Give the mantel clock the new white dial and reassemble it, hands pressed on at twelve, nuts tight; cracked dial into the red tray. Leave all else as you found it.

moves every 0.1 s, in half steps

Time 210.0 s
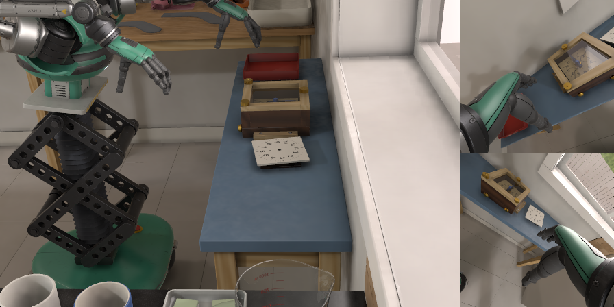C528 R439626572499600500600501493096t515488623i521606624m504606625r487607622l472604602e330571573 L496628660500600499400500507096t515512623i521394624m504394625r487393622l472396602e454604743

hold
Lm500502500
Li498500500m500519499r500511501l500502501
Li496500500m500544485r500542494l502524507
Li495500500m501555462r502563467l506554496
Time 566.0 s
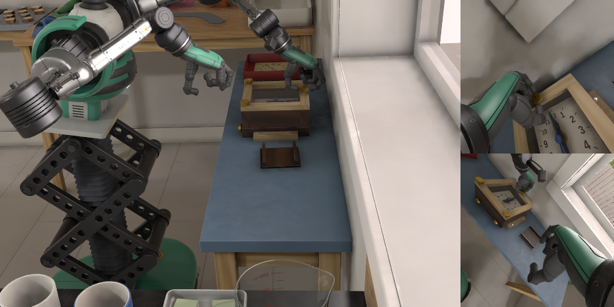C528 R479629565500600499597500526032t515515608i515580609m506543574r490540566l478540559e396605503 L541653619501600499400501510017t517476606i517431607m507456574r490460566l479461559e478592698

hold
hold
hold
L500500487
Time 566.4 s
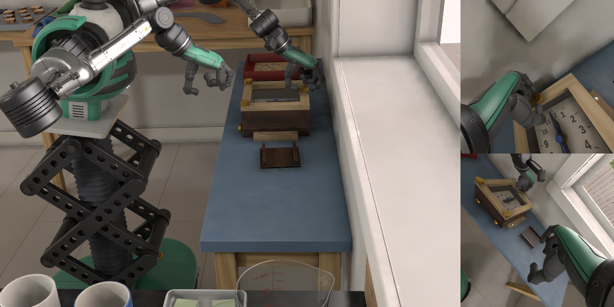C528 R479629565500600499597500526032t515515608i515580609m506543574r490540566l478540559e396605503 L541653619501600499400501510017t517476606i517431607m507456574r490460566l479461559e478592698

L501500476501500502500
L517500473
L530498483e504502468
L513498510
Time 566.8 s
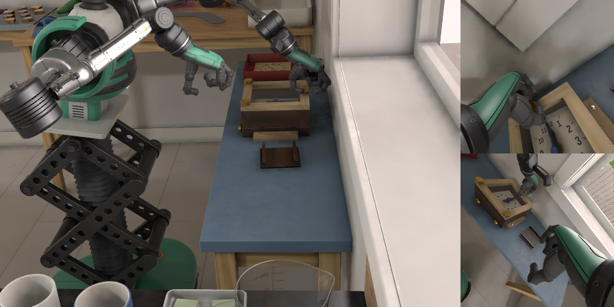C528 R479629564500600499597500526032t515515608i515580609m506543574r490540566l478540559e396605503 L545654615499600500400499510018t518477606i517431607m507456574r490460566l479461559e479593692

L491498533t500499500
L503498547
L517500548t497498500
L487500537t496497499
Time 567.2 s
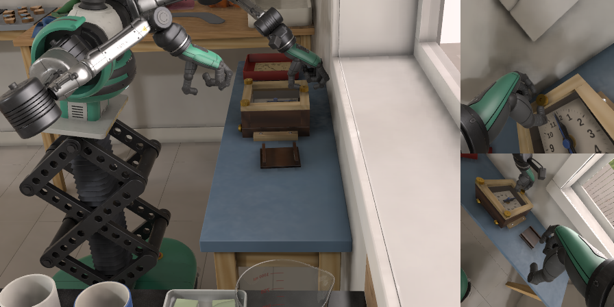C528 R479629565500600499597500526032t515515608i515580609m506543574r490540566l478540559e396605503 L544653623500600500400500509018t517477607i517431607m507456574r490460566l479461559e478593698

L446502517t497496498e490486537
L458500488t500499499e497488505
L496498467t501500500e506496469
L495500457
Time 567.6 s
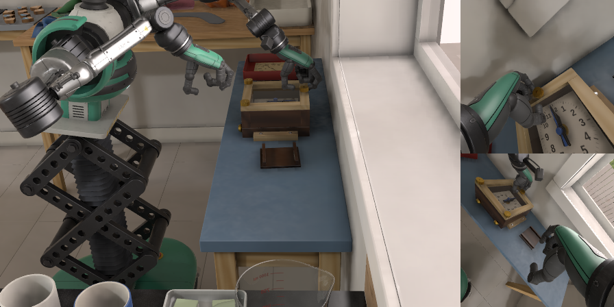C528 R479629565500600499596500526032t515515608i515580609m506543574r490540566l478540559e396605503 L539653620500600500400500509017t517475606i517429608m507456574r490460566l479461559e477591700

L483500454i500501500
L514500467t500501500
L554500483500500500500i501506499
L540500513
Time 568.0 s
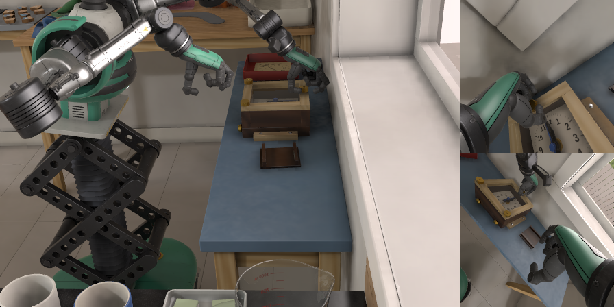C528 R479629564500600499597500526032t515515608i515580609m506543574r490540566l478540559e396605503 L544653614500600500400500509017t517476606i517431608m507456574r490460566l479461559e479593693

L503502534i500501500
L503498547e494492539
L517498548t497499500i500499500e494494531
L485500536t496497499e491490536
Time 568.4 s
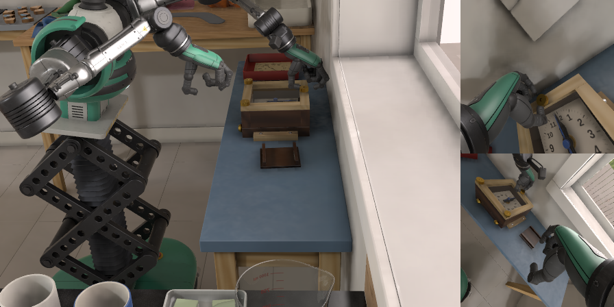C528 R479629565500600499597500526032t515515608i515580609m506543574r490540566l478540559e396605503 L544653623500600500400500509018t517477607i517431608m507456574r490460566l479461559e478592698

L446502517
L458500488t500499500
L493498467
L497498456i500501500
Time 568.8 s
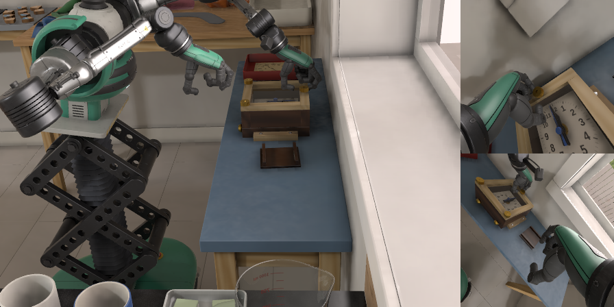C528 R479629565500600499596500526032t515515608i515580609m506543574r490540566l478540559e396605503 L539653620500600500400500508018t516475607i516428609m507456574r490460566l479461559e477591700

L483500454
L516502466
L554502483i501507498e506510461
L540500513
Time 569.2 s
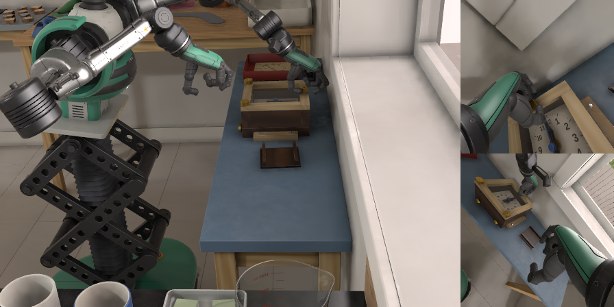C528 R479629564500600499597500526032t515515608i515580609m506543574r490540566l478540559e396605503 L544654614500600500400500509017t517476607i517431607m507456574r490460566l479461559e479593692

L504498536i500501500
L504498549i500499500
L517498548t497499499
L485500536t497497498i500499500
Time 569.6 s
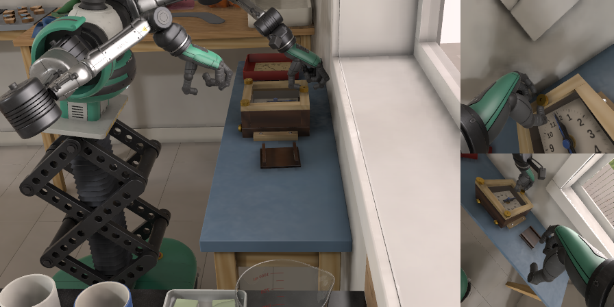C528 R479629565500600499597500526032t515515608i515580609m506543574r490540566l478540559e396605503 L544653623500600500400500509018t517477607i517431607m507456574r490460566l479461559e478593698

L446502517t498497498e490486537
L458500488e495488509
L493498467t501500500e506496469
L495498457
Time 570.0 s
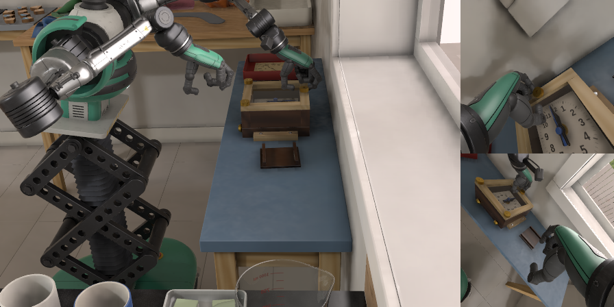C528 R479629565500600499596500526032t515515608i515580609m506543574r490540566l478540559e396605503 L539653620500600500400500508018t517475606i517428608m507456574r490460566l479461559e477591700

L483500454
R499500498 L516500466i501505499
L555502485i501508498
L542500512
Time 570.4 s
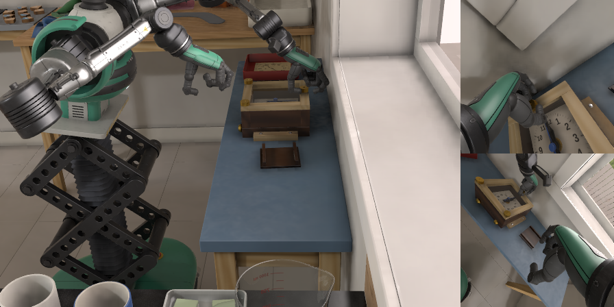C528 R479629564500600499597500526032t515515608i515580609m506543574r490540566l478540559e396605503 L544654615500600500400500509017t518476606i517432607m507456574r490460566l479461559e479593693

L503500534i500501500
L503498547i500499501e494492539
L517498548t497499500e494494531
L485498536t496497499i500499500e493492535
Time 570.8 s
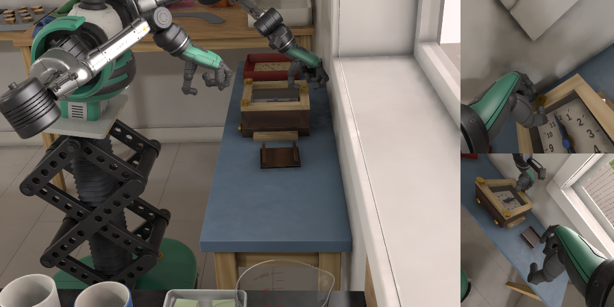C528 R478629565500600499597500526032t515515608i515580609m506543574r490540566l478540559e396605503 L544653623500600500400500509018t518477607i517431608m507456574r490460566l479461559e478592698

L447500518t496497499e489488540
L458500488t499499500e496492508
L493500467e507500468
L495500457t501500500
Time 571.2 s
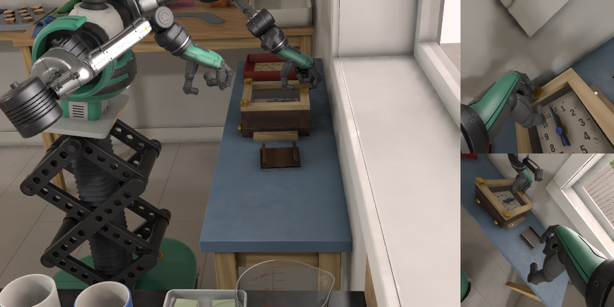C528 R479629565500600499596500526032t515515608i515580609m506543574r490540566l478540559e396605503 L539653620500600500400500508018t516475607i517428608m507456574r490460566l479461559e477591700

L483500454
L516500466i501505499
L554500483i501508498
L542500512
